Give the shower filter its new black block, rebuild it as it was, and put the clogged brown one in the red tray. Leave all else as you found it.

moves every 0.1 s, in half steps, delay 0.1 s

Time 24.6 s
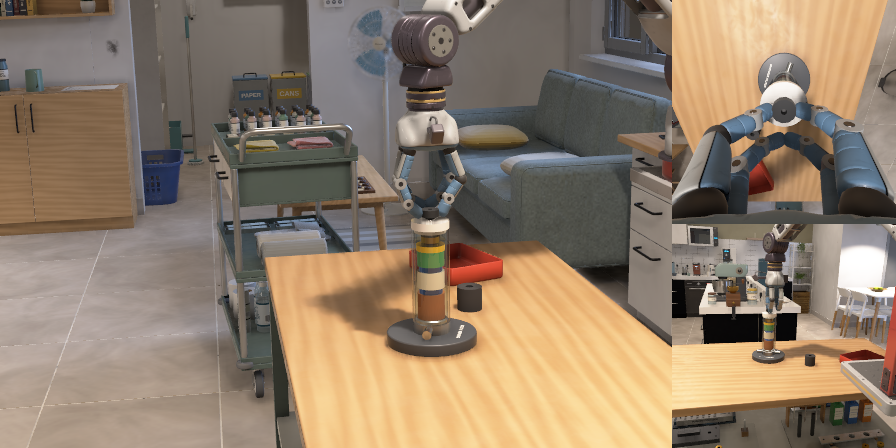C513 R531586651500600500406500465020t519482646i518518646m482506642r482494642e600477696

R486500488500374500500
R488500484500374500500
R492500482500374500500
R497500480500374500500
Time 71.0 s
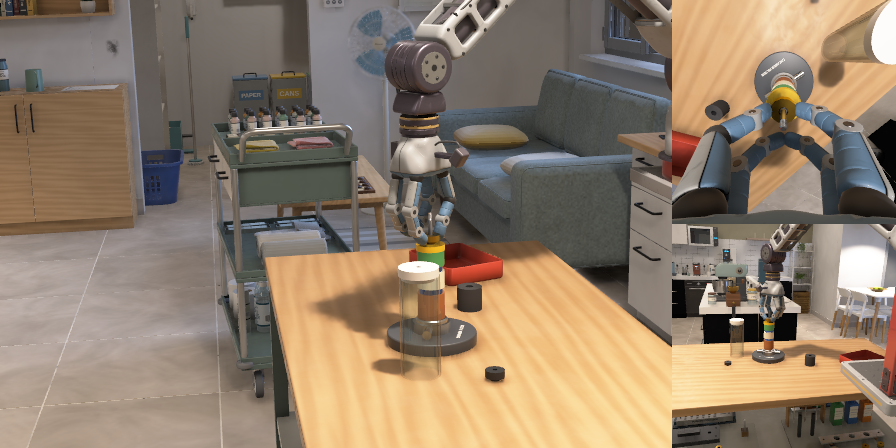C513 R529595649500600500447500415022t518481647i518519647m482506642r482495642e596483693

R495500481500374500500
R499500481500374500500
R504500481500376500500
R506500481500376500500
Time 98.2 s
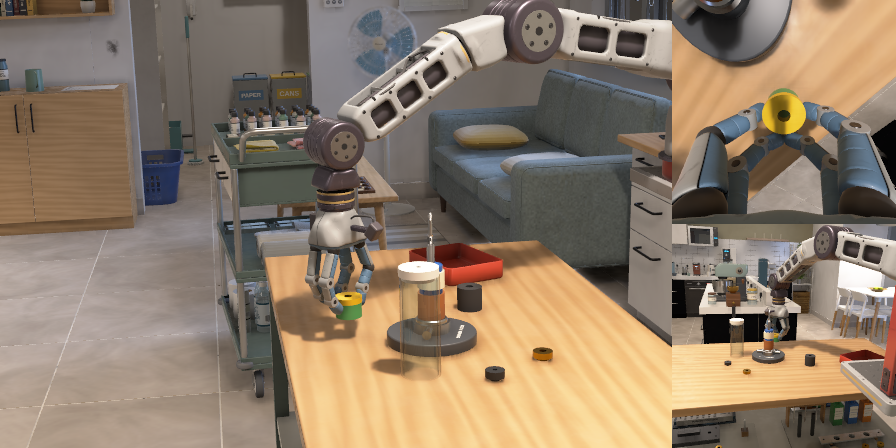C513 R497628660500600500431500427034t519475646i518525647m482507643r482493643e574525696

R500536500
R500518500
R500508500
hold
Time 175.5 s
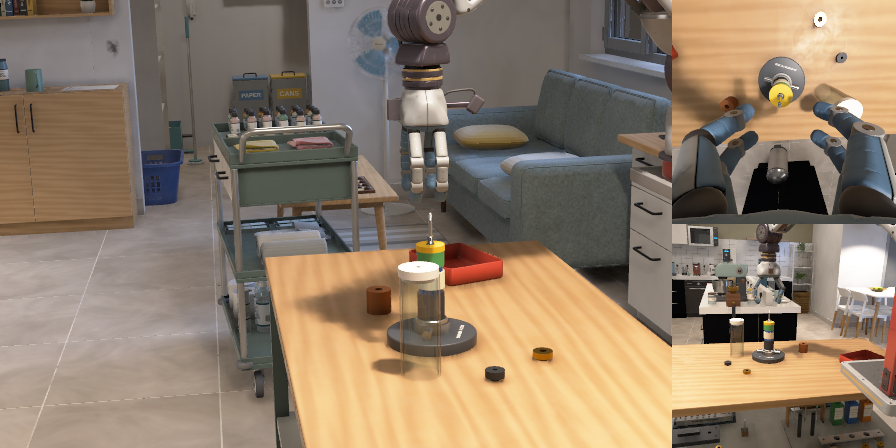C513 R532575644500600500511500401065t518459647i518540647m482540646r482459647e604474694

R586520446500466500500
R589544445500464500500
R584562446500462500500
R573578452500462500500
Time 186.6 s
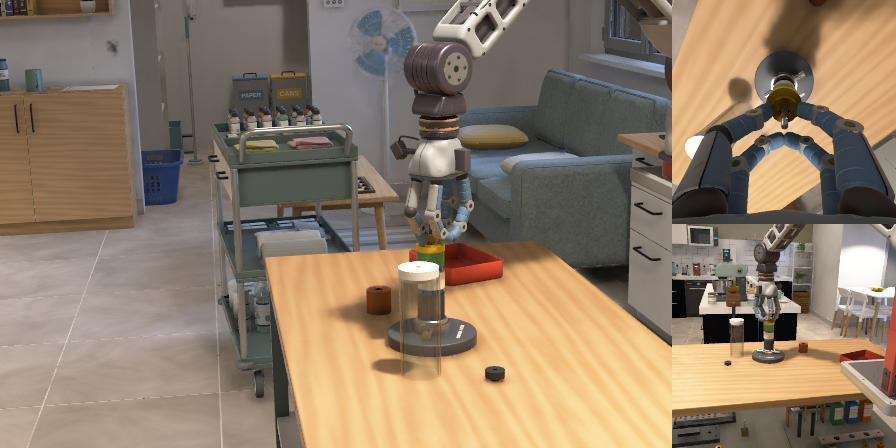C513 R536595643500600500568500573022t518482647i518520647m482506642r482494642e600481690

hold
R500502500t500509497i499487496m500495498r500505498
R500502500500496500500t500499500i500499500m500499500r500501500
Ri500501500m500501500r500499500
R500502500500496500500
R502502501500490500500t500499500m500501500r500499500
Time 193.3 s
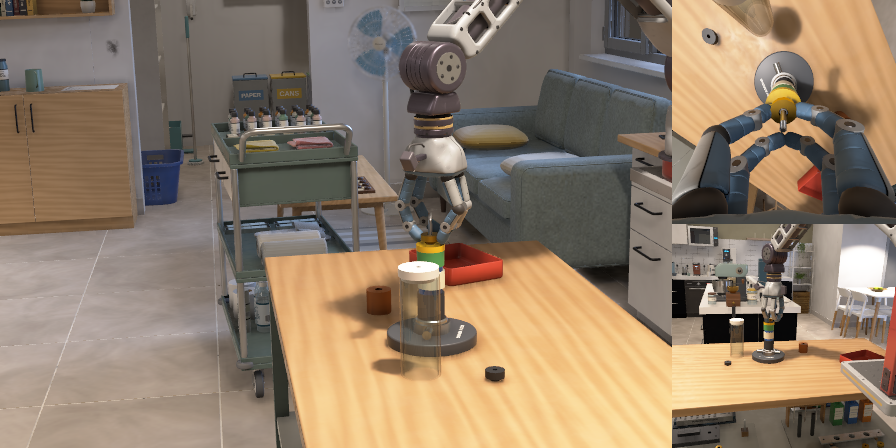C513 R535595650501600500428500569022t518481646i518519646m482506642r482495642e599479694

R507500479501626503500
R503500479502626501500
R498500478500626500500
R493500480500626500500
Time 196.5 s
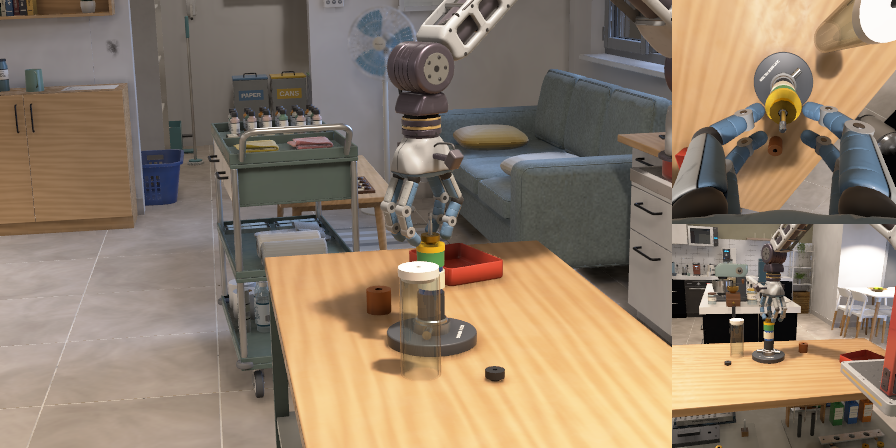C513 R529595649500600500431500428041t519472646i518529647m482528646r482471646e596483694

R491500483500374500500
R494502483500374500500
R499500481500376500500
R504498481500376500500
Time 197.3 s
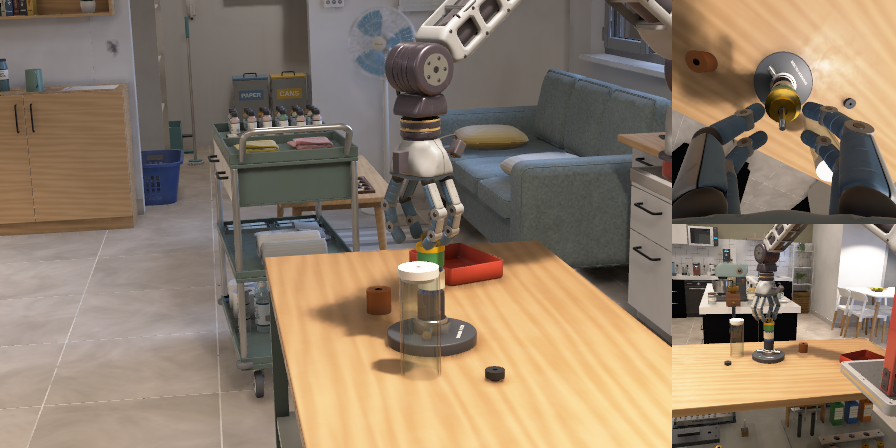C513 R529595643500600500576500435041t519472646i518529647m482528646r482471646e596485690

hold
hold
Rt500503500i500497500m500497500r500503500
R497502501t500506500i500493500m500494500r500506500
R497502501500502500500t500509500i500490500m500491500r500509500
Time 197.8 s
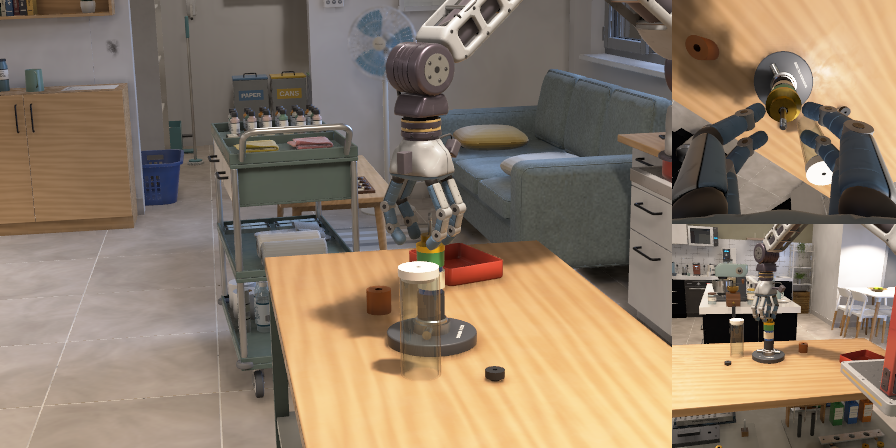C513 R529595643500600500577500436035t519474646i518526647m482526646r482474646e596486690

R497500501500504500500t500510500i500489500m500489500r500511500
Rt500502499i500496499m500496499r500504499
R499500502500504500500t500506498i500489496m500491497r500509497
R499500502500508500500t500512495i500481491m500485493r500515493
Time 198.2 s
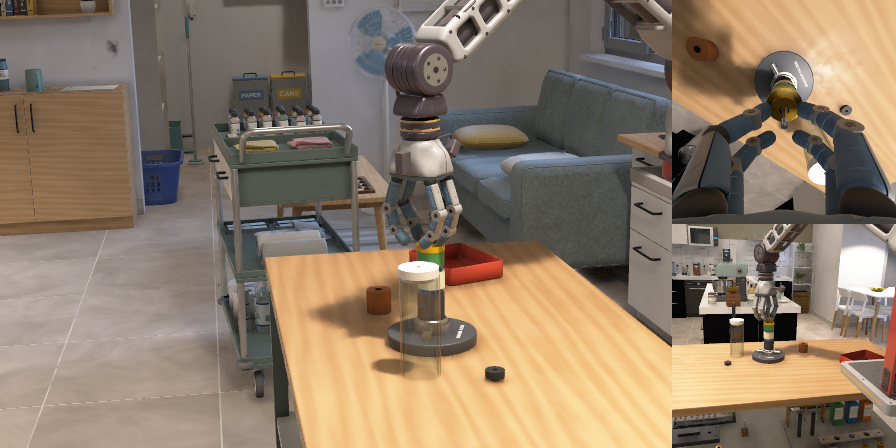C513 R529595643500600500575500434024t519480646i518521647m482516645r482483645e596486690

R498500503500516500500t500514494i500478490m500483492r500517492
R495500504500536500500t500516494i500476490m500486494r500514494
R493498508500560500500m500492497r500508497
R493498512500590500500
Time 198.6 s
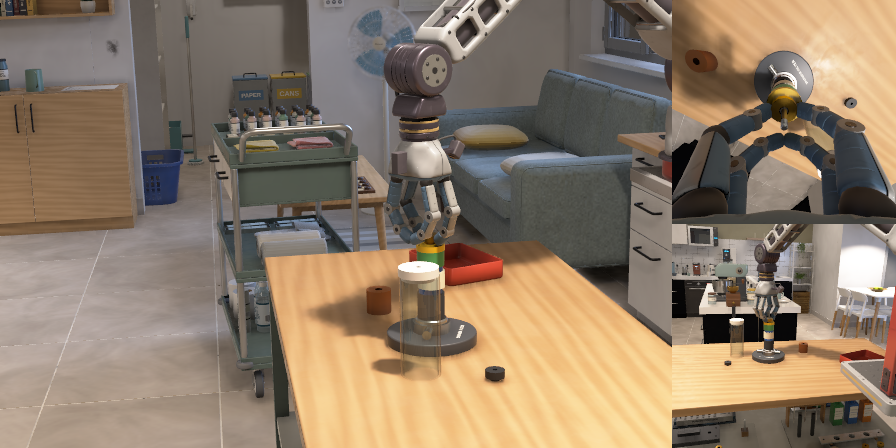C513 R528595644500600500558500418022t519482646i518520646m482506641r482494641e596486691

R495500518500612500500m500492497r500508497
R498500520500624500500
R501498519500628500500
R506498517500630500500
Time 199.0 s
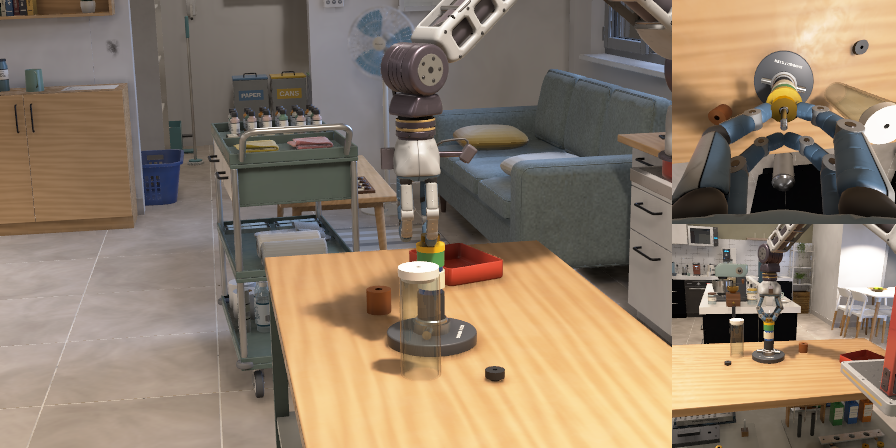C513 R528595648500600500480500402022t519481646i518519646m482505642r482494641e595484693

R510500515500630500500
R514500512500628500500
R515500511500628500500
R518500505500628500500
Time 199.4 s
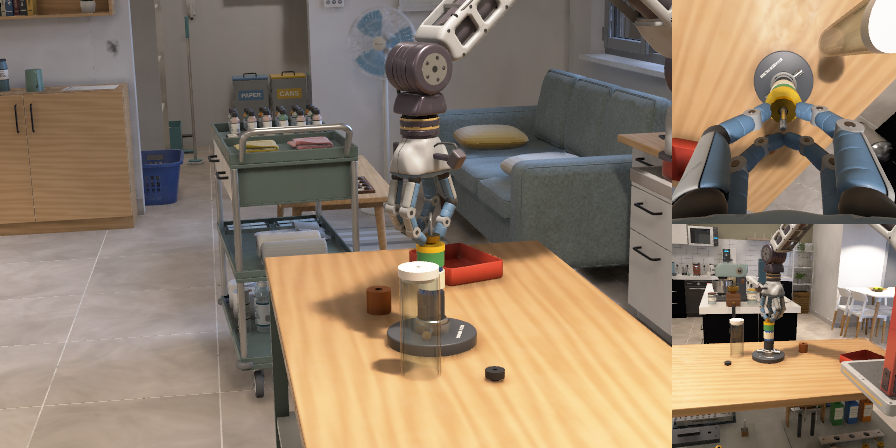C513 R530595651500600500412500453022t518481646i518519646m482505642r482494641e597482694

R518500501500630500500
R518500497500630500500
R517500491499630502500
R514500487499628502500
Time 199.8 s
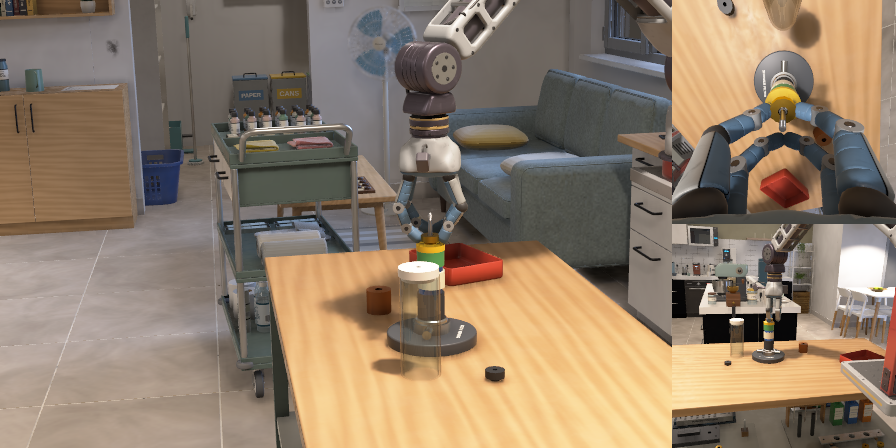C513 R534596651500600500408500540022t518481646i518518646m482505642r482494641e599480694

R513500485499628502500
R508500482500628500500
R505500480500630500500
R499500477500630500500
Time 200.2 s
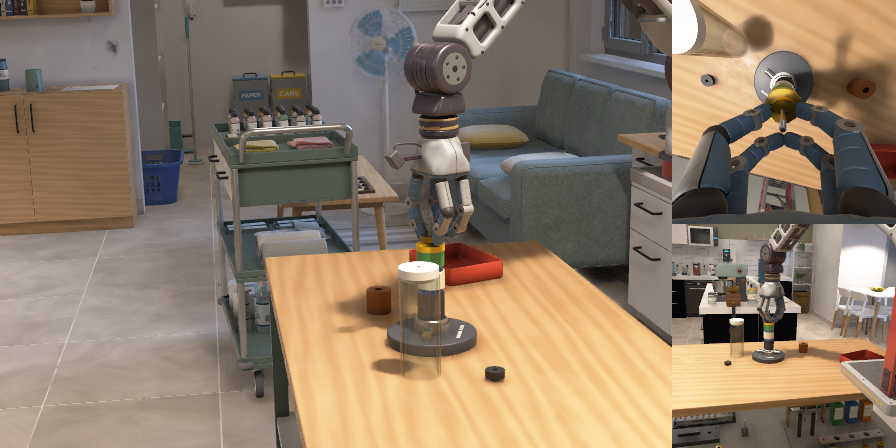C513 R537596648501600500472500596022t518481646i518519646m482505642r482494641e600479693

R497498477499628502500
R491500479502628501500
R489500482500620500500
R491500488500580500500
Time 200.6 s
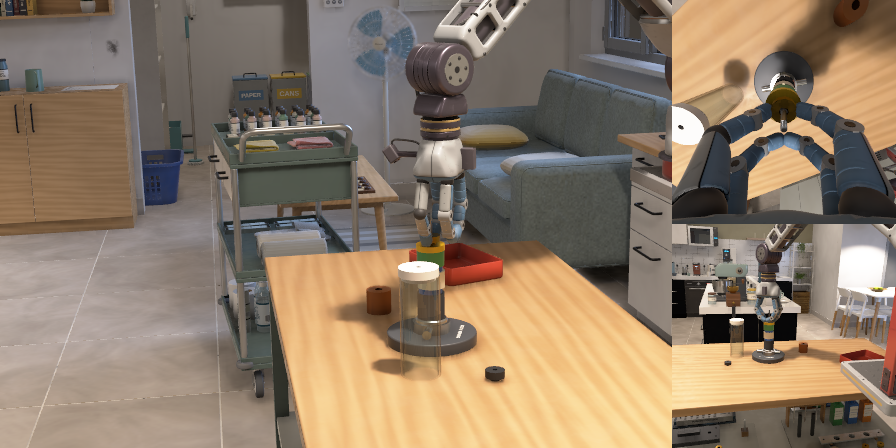C513 R536596644501600500556500583022t518482646i518520646m482505642r482494641e600481691

hold
R496500500502506501500
hold
hold
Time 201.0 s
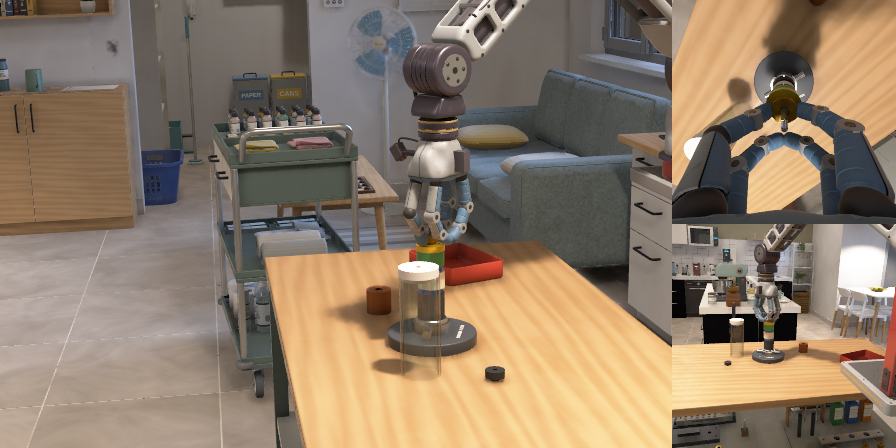C513 R536596643500600500568500573022t518482646i518520646m482505642r482494641e599482690

hold
Rt500508497i500488496m500496498r500504498
R497500501500496500500t500501500i500499500m500499500r500501500
Rt500499500i500501500m500501500r500499500
R499500502500494500500
R501500503500484500500t500499500m500501500r500499500
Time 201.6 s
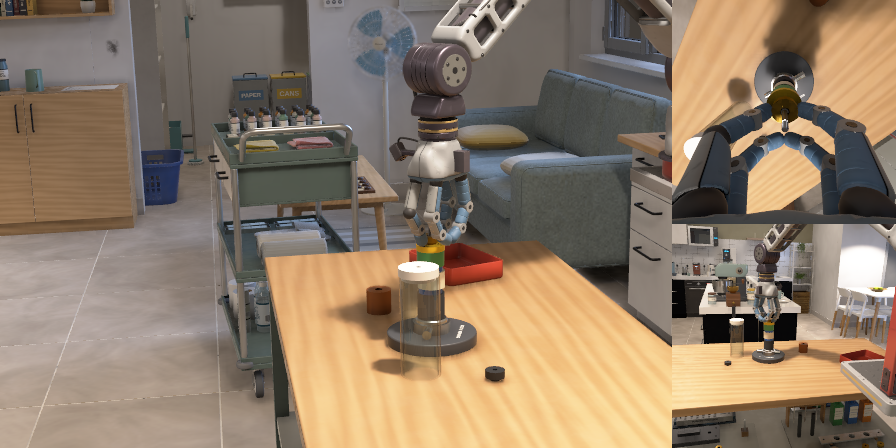C513 R535596643500600500567500574026t518480646i518522647m482507642r482492642e599482690

R502500504500472500500t500499500i500500499m500501500r500499500
R503500506500448500500t500495500i500504500m500505501r500495501
R505500512500422500500t500491500i500509500m500515503r500485503
R504500516500398500500i500510500m500517504r500484504
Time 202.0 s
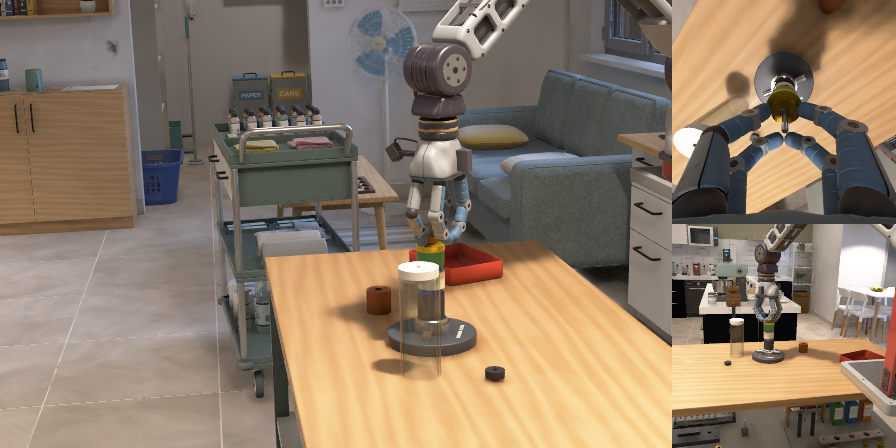C513 R536595644500600500545500589032t518477646i518524647m482510643r482489643e600481691

R502500517500382500500t500497500i500504500m500514503r500486503
R499500518500374500500i500499500m500509502
R496500519500372500500r500495501
R490500517500372500500
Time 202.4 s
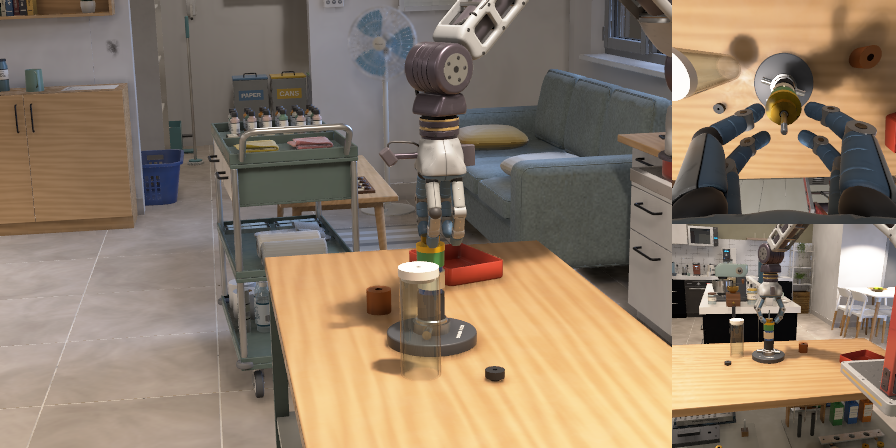C513 R536596648500600500467500594042t518472647i518530647m482526646r482474646e600479693

R488498514500372500500
R484500512500372500500m500501500
R482500508500372500500
R480500503501372498500
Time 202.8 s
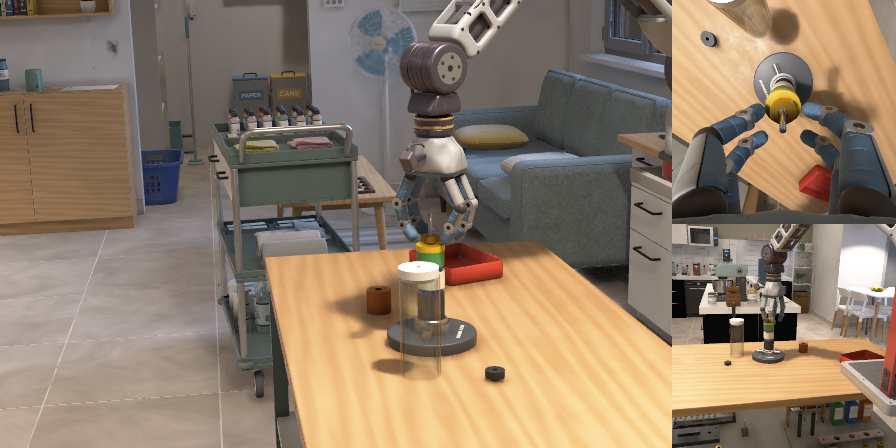C513 R533595651500600500406500534041t518472647i518529647m482528647r482472647e598480694

R482500499501372498500
R482500495500374500500
R483500493500374500500
R486500488500372500500
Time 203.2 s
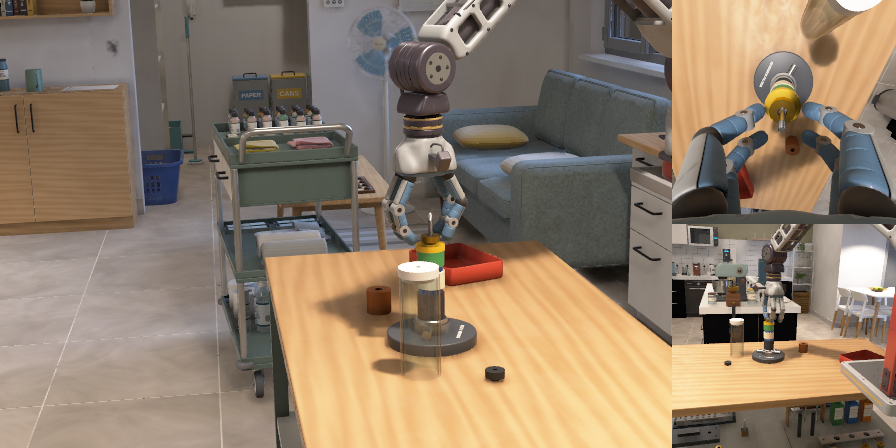C513 R530595650500600500414500449041t518472647i518529647m482528647r482472647e596482694

R487500486500372500500
R491500483500372500500
R495500481500372500500
R500500479500372500500
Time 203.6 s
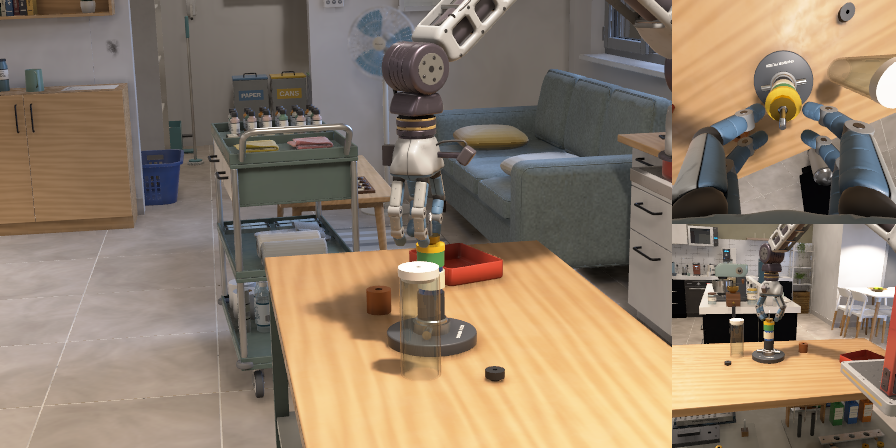C513 R528595647500600500485500401041t518472647i518529647m482528647r482472647e595485692

R505500480500372500500
R510500483500372500500
R511500485500380500500
R507500492500422500500
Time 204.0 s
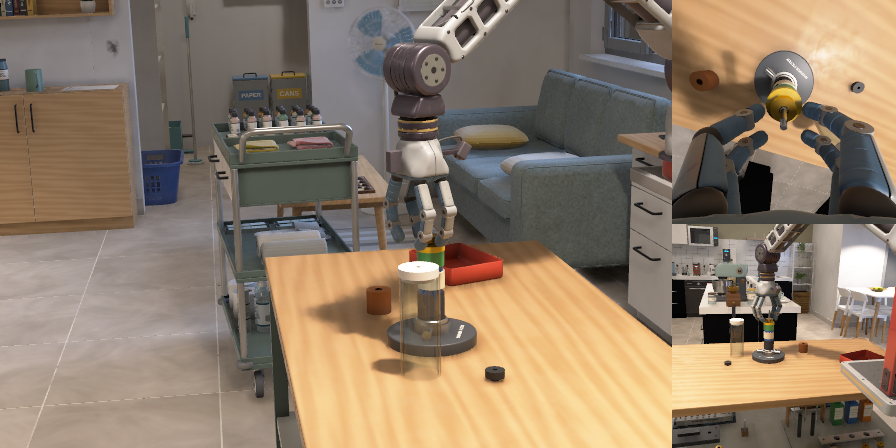C513 R529595644500600500567500425041t518472647i518529647m482528647r482472647e596485690

R502500497500468500500
hold
hold
R502498501t500502500i500498500m500498500r500502500
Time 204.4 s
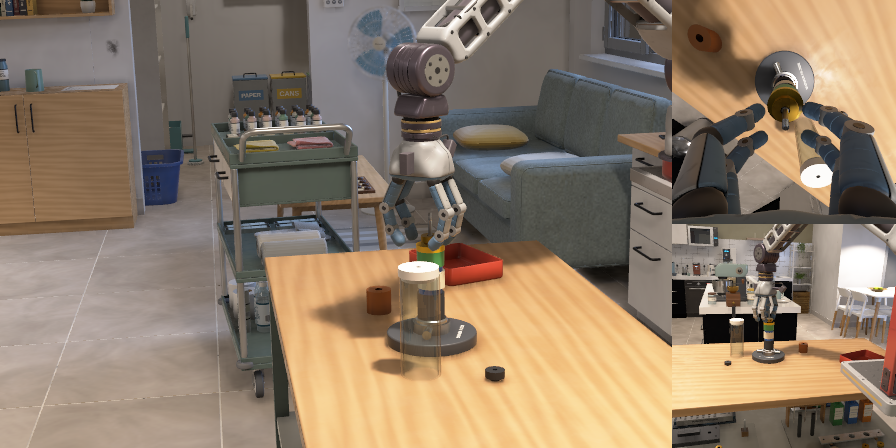C513 R529595643500600500582500443041t518472647i518529647m482528647r482472647e596486690

R502498501500502500500t500505500i500495500m500495500r500505500
R500498500500504500500t500508500i500492500m500491500r500509500
Rt500510500i500490500m500489500r500511500
R500500500500504500500t500502499i500496499m500496499r500504499
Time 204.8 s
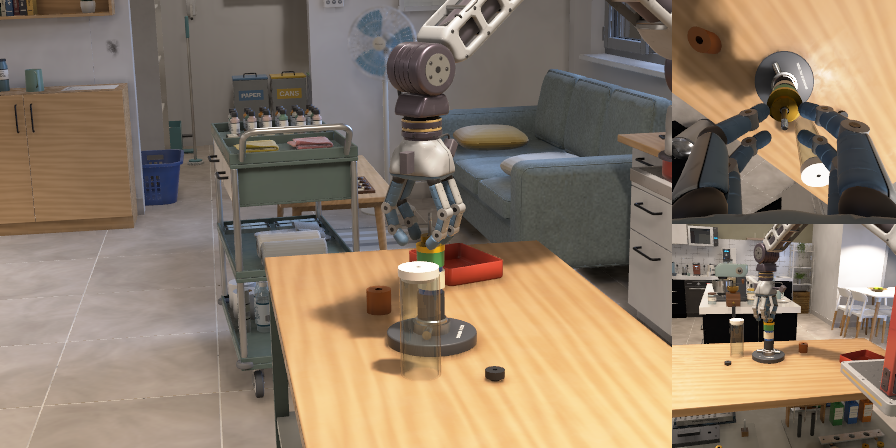C513 R529595643500600500581500442026t518480647i518522647m482520647r482480647e596485690

R500500500500504500500t500508497i500487496m500488496r500512496
R499500502500508500500t500515493i500476490m500479490r500521490
R498500503500514500500t500521491i500470486m500474487r500526487
R495500504500536500500m500482491r500517491
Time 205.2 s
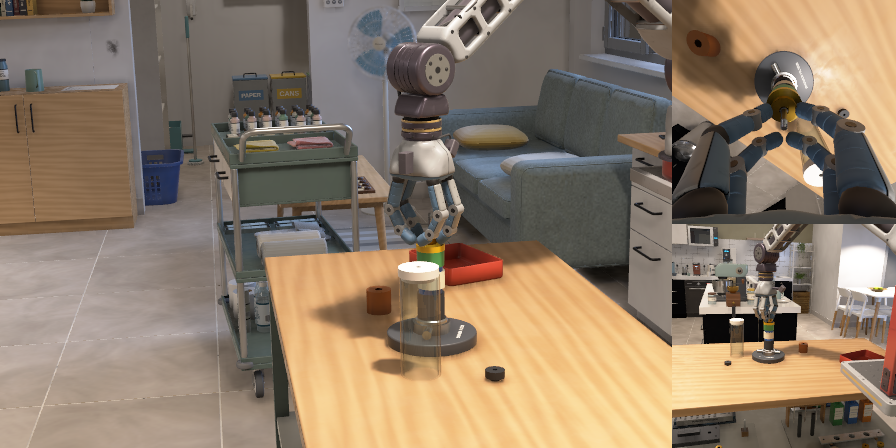C513 R529595643500600500578500437022t518482645i518520646m482506641r482494641e596485690

R493500508500558500500t500521492i500469486m500485493r500515493
R491500511500584500500
R492498514500600500500
R496500516500610500500t501521491i500469485m500485492r500515492
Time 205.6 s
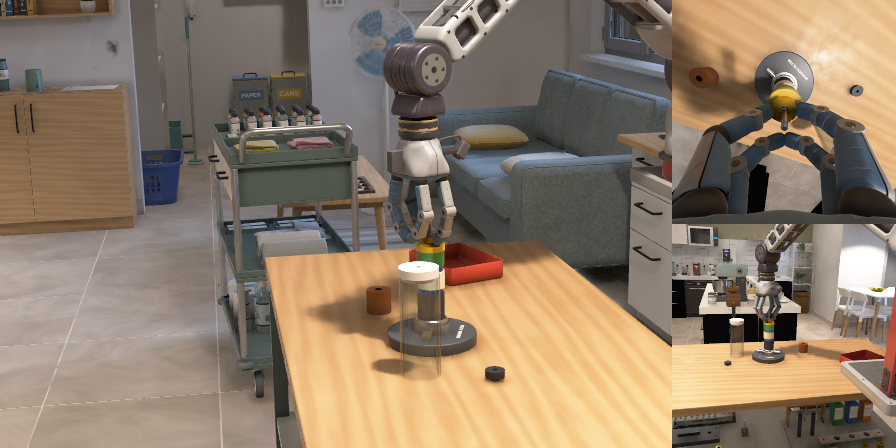C513 R528595645500600500536500407022t518482646i518520646m482505641r482495641e595485691

R497500517500612500500
R502500517500612500500
R505500515500612500500
R508500514500612500500
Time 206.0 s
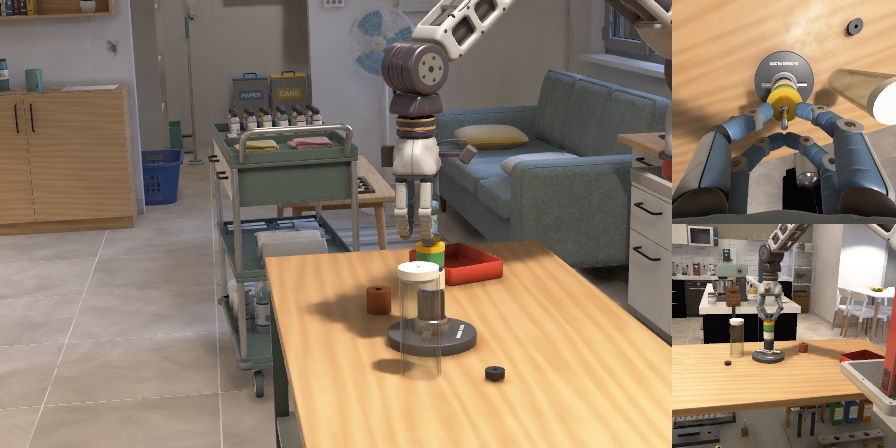C513 R528595649500600500461500408022t519482646i518519646m482505641r482495641e596484693

R509500512500612500500
R513500510500612500500
R515500506500612500500
R516500504500612500500
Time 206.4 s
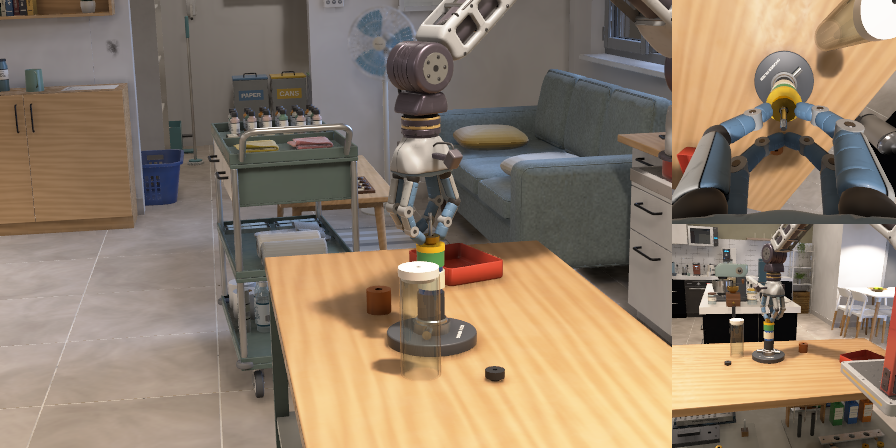C513 R531595651500600500408500462021t519482646i518519646m482505641r482495641e597481694

R516500500500612500500
R515500497499612502500
R515500495499610502500
R511500493500592500500
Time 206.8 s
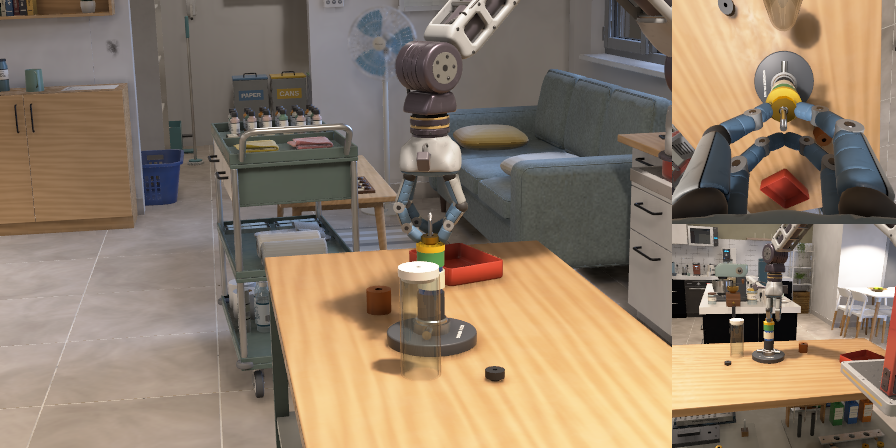C513 R534595651500600500407500536021t519482646i518519646m482505641r482495641e599479694

R507500492500572500500
R503500495500546500500
R500500496500526500500
R499500497500512500500
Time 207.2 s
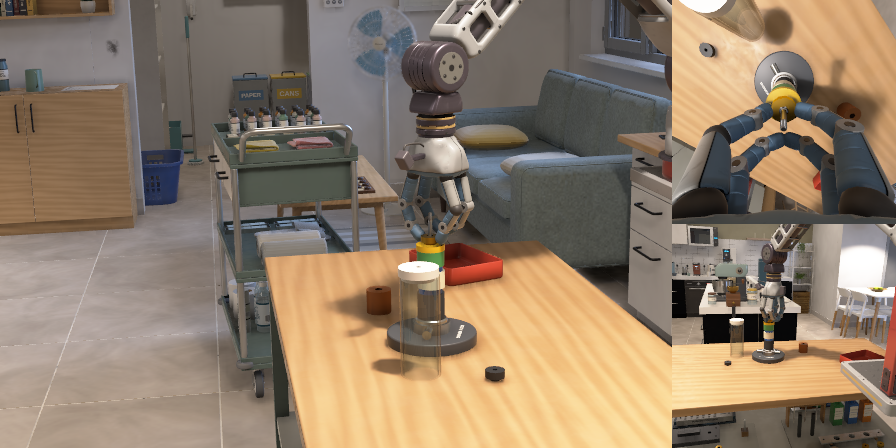C513 R535595650501600500426500567021t518482646i518519646m482505641r482495641e599479694

hold
hold
R500500496500528500500
R502500492502552501500
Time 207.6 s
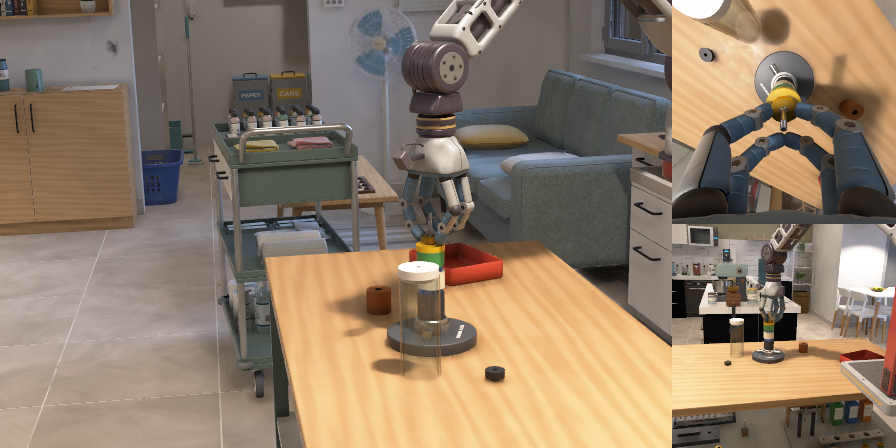C513 R536595650501600500432501573021t518482646i518519646m482505641r482495641e599479694

R501500494501546503500
R499500497499524502500
hold
hold
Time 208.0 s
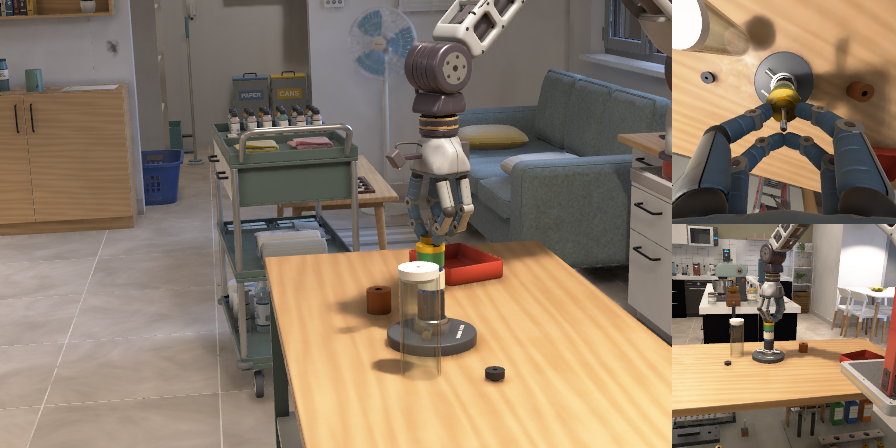C513 R536595649500600500449500586021t518482646i518519646m482505641r482495641e600479693

hold
R500500496500528500500
R500500491500552500500
R499500493500548500500
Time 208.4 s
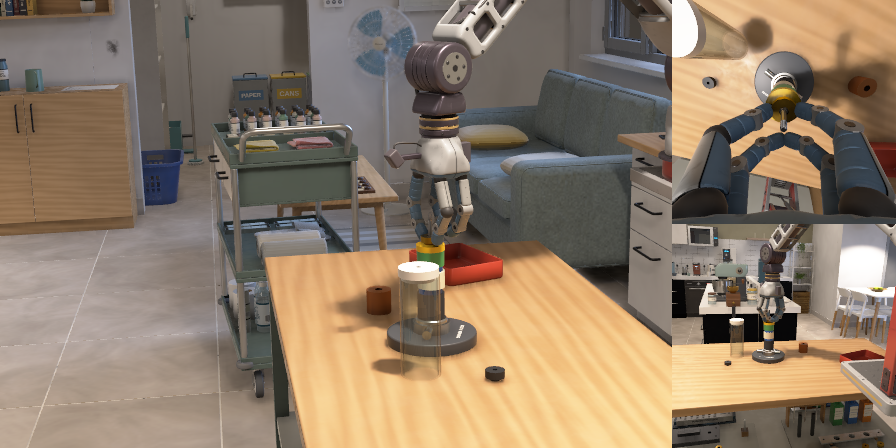C513 R536595648500600500464500593021t518482646i518519646m482505641r482495641e600479693

R499500497502524501500
R498500499502508501500
hold
hold
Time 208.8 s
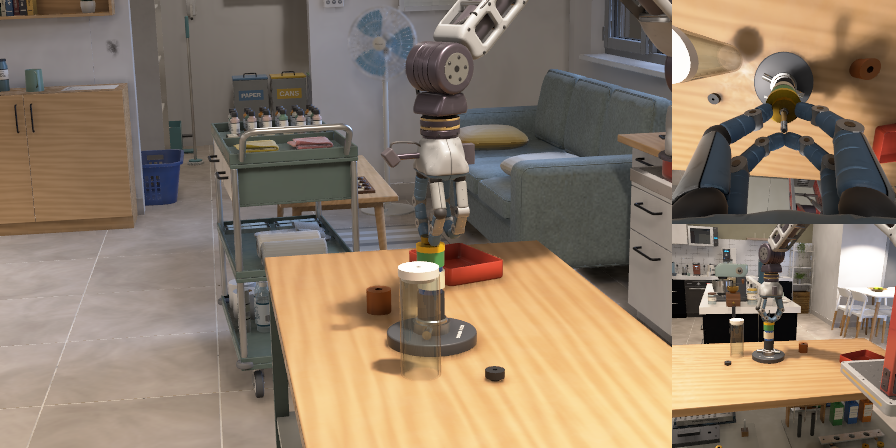C513 R537595648500600500474500597021t518482646i518519646m482505641r482495641e600479692

hold
R500500500500504500500t500511496i500484494m500492496r500508496
R500500500500506500500t500499500i500499500m500499500r500501500
Ri500501500m500501500r500499500
hold
